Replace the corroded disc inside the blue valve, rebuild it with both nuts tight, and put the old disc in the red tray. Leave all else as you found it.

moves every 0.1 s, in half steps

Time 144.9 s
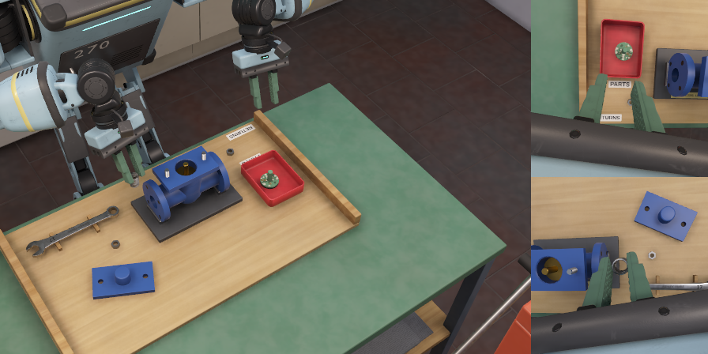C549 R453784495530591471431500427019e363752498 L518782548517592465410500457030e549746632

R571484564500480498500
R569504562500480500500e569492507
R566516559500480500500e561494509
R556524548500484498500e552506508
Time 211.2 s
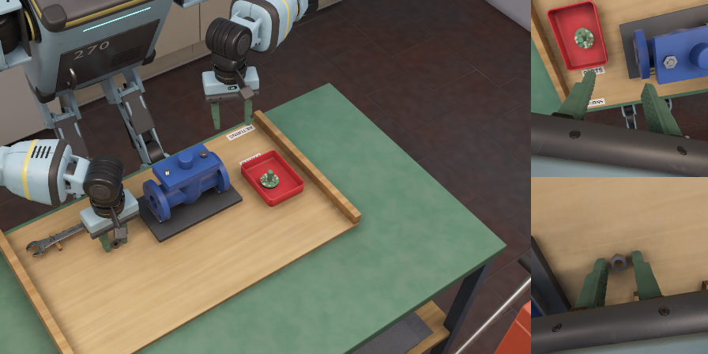C549 R438831485500600500420500440030e362771498 L502782534505599490402503479062e534745603

R500502502500500500470 L580486558489474496500
L583488560489472494500
R500500500 L581492560489474494500
L583496562489474494500e535504589
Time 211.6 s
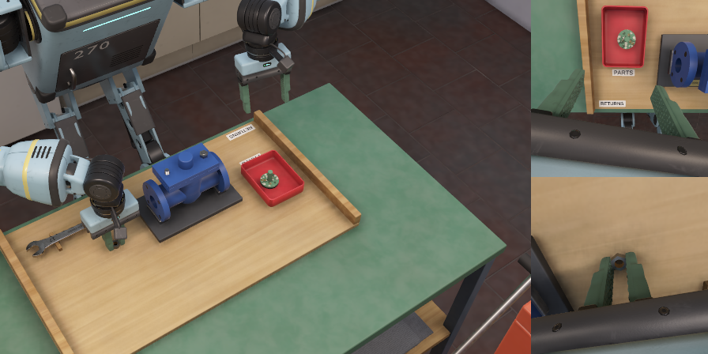C549 R438831485500600500420500440017e362772498 L520780547512598483409504459080e545745622

L583500562489472494500e529506590
L585500561489472494500e522508585
R500498500 L583498562489474494500
R500492500 L583498562489474494500
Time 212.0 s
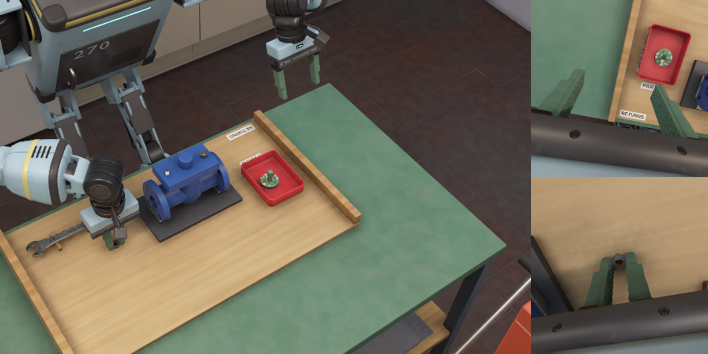C549 R438831485500600500420500440017e362771498 L537780559520596478418503443080e551748642

R500484500 L581500560489474494500
R500476500 L576500555491474496500
R500472500 L566498546491478496500
R500476500 L552498539493484495500
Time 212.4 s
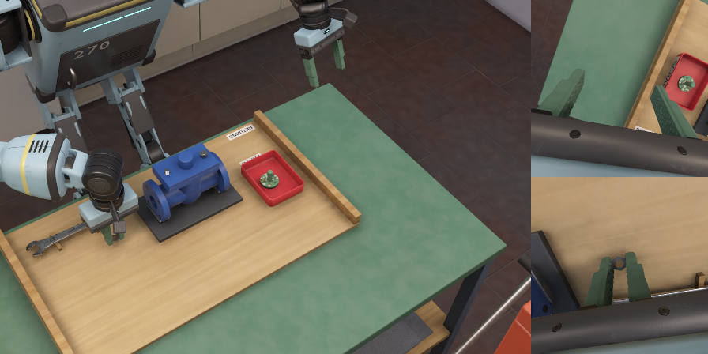C549 R438825485501600500420500440017e362769498 L555779572528592474432500427080e552752657

R500482500 L539500531495488497500
R500488498 L521500516498492498500
hold
R500500500
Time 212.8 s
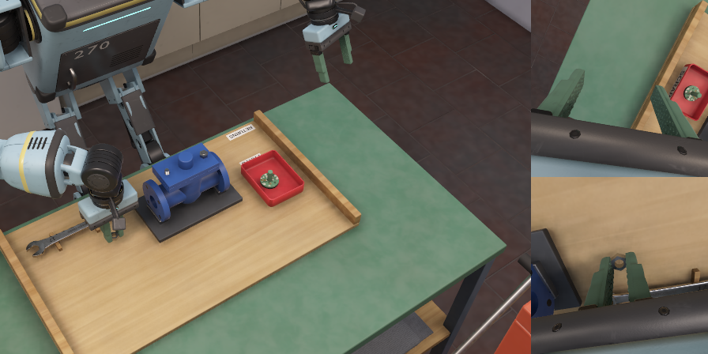C549 R438823485500600500420500440017e362768498 L559779575530592474435500424080e552753662

hold
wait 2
R500502500
hold
R500502500
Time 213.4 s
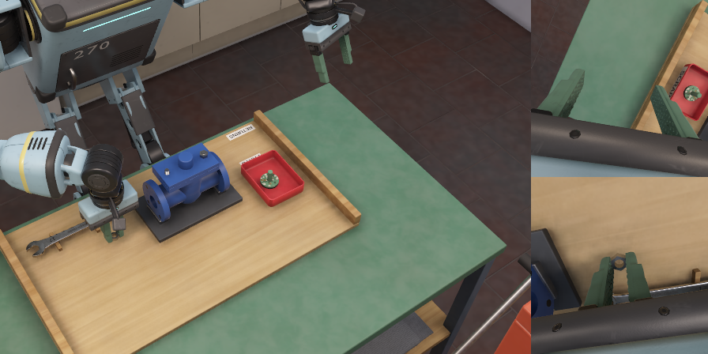C549 R438824485500600500420500440017e362768498 L559779575530592474435500424080e552753662

hold
hold
hold
R508484509500502500500
R517468515500504500500
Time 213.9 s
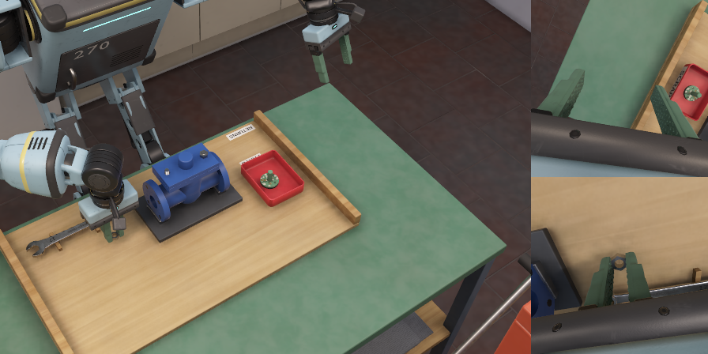C549 R439823485500600500419500441017e363768498 L559779575530592474435500424080e552753662

R525454522500506500500e524474499
R527448525500508500500e524468499
R532436530500508500500
R535430536500508502500
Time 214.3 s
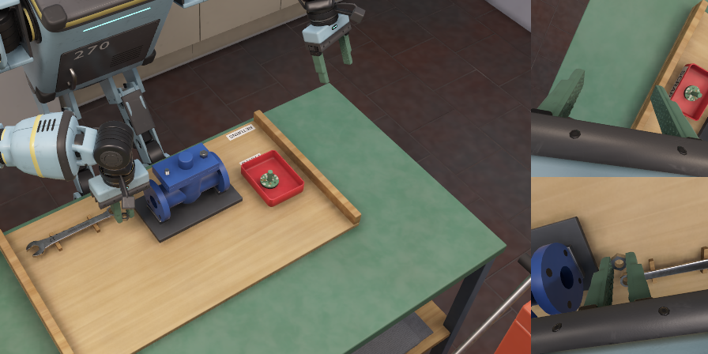C549 R444813490501600500417500445017e368762498 L559780575530592474435500424080e552753662

R540422537500510500500
R542426537500510500500
R544436538500510500500
R545446542500508500500
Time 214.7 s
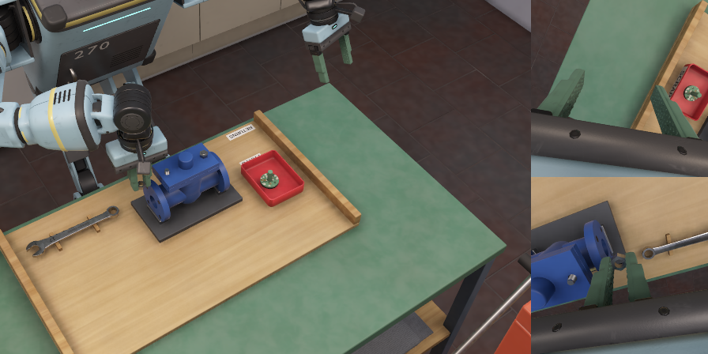C549 R454795499500600500413500452017e379754499 L559779575530592474435500424080e552753662

R542456541500508500500
R539468535500508500500
R534482530
R530492527500504500500
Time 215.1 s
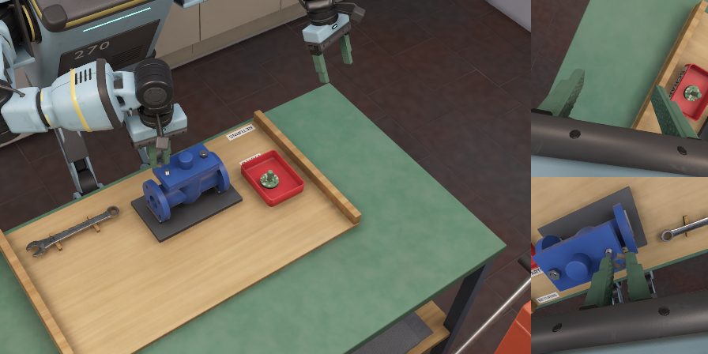C549 R463787507500600500410500456017e389750502 L559779575530592474435500424080e552753662

R517498515
R505500505
L500500500
hold
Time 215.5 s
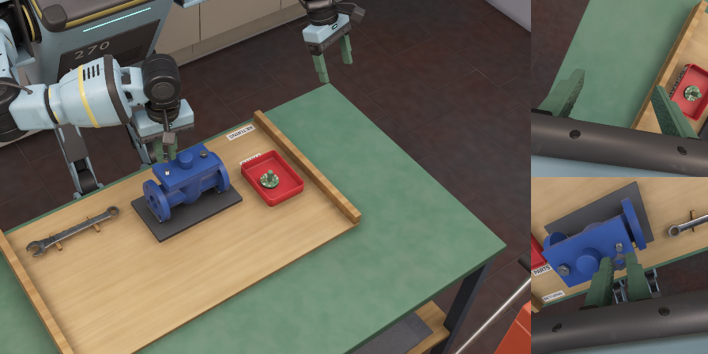C549 R465787509500600500410500457017e391749503 L559779575530592474435500424080e552753662

hold
hold
R500510500
R500522500
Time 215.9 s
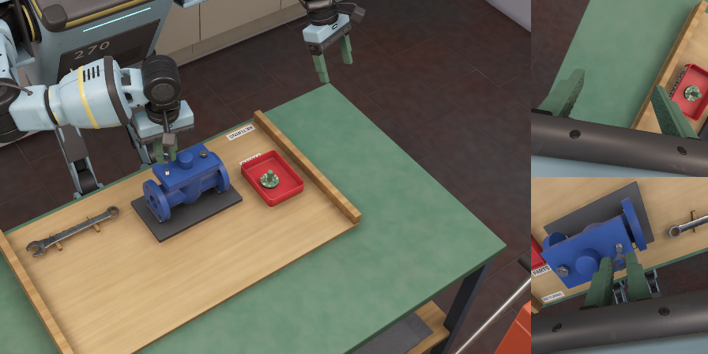C549 R465789509500600500410500457017e391750503 L559779575530592474435500424080e552753662

R500526498
R502524498
R502520498
R502516498
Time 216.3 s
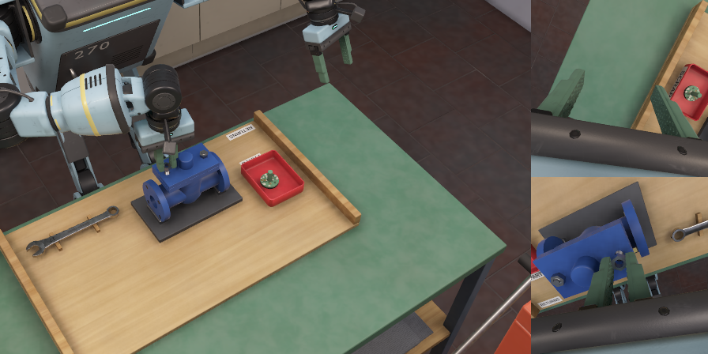C549 R466794509500600500410500457017e390753502 L559780575530592474435500424080e552753662

R500512498
R500508500
R498504500
R498504500
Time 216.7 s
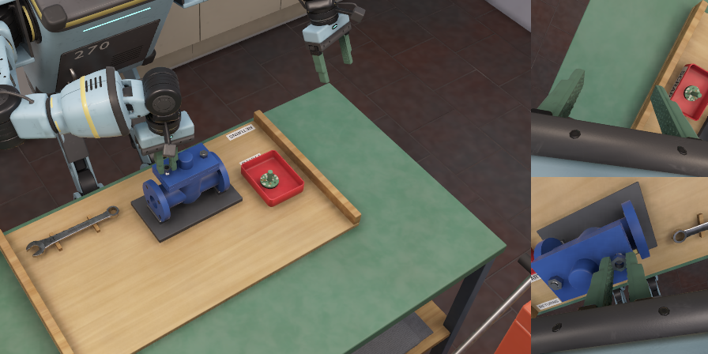C549 R465795509500600500410500457017e390754502 L559779575530592474435500424080e552753662

R496502503
R497502505
R499500504
R501502504
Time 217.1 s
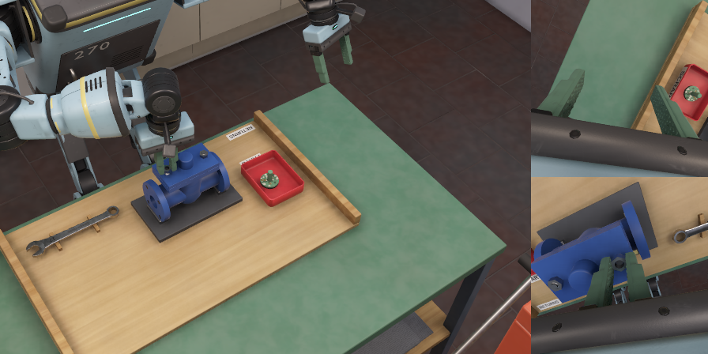C549 R466795509500600499410500457017e390754502 L559780575530592474435500424080e552753662

hold
R503502504
R500504502
R498504502
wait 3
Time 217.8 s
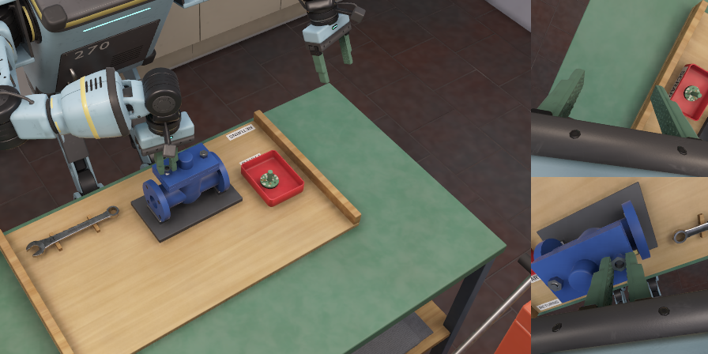C549 R466795509500600499410500457017e390754502 L559780575530592474435500424080e552753662

R498504502500506500500
R498502502500536500500
R498502502502568500500
R498502502502582500500
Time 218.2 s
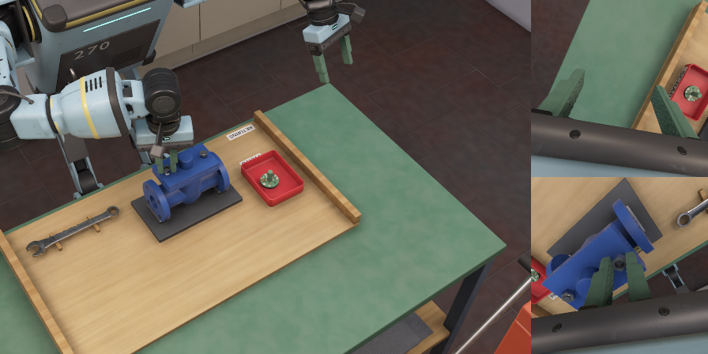C549 R466795509500600500400500491017e390754502 L559780575530592474435500424080e552753662

R498502502500586500500e496488501
R498502502500586500500
R498502502500586500500
R498502502500586500500
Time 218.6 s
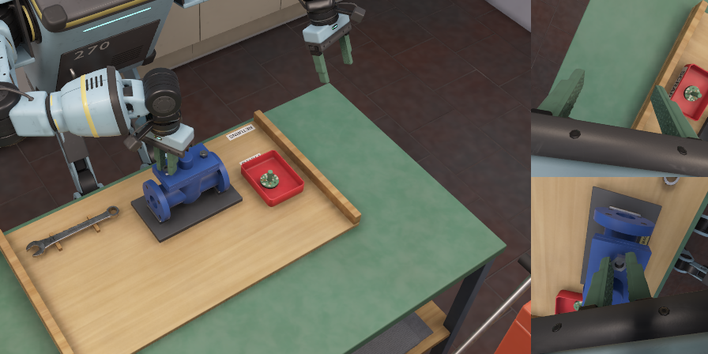C549 R466795509500600499415500553017e390752502 L559780575530592474435500424080e552753662

R498502502500584500500
R498502502500570500500
R498502502502552500500
R498502502502536500500
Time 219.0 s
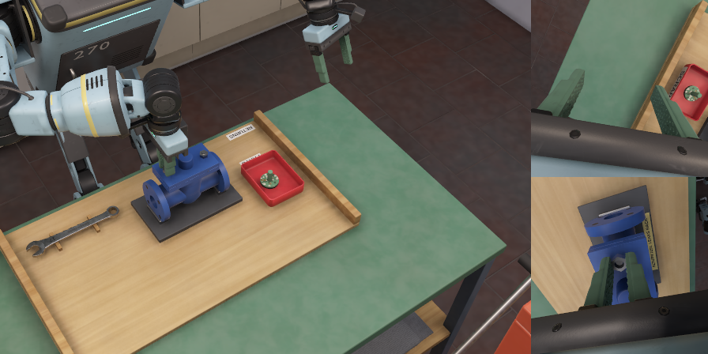C549 R466795509500600500449500586017e390751502 L559780575530592474435500424080e552753662

R498502502500524500511
R498502502500512500500
hold
R498500500
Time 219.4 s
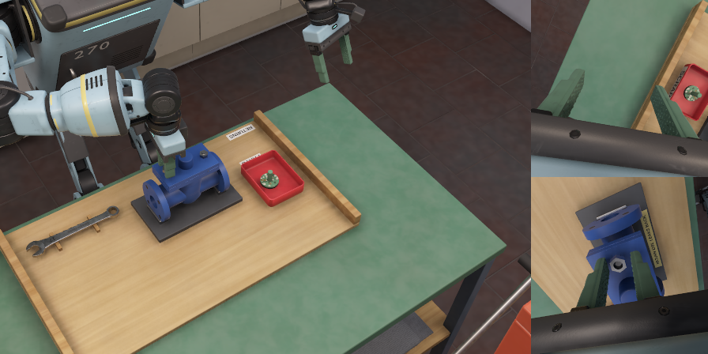C549 R465796509500600500455500590028e390751502 L559779575530592474435500424080e552753662

R500500500500494500500
R500500500500456500500
R500500500500416500500
R500500500500398502500
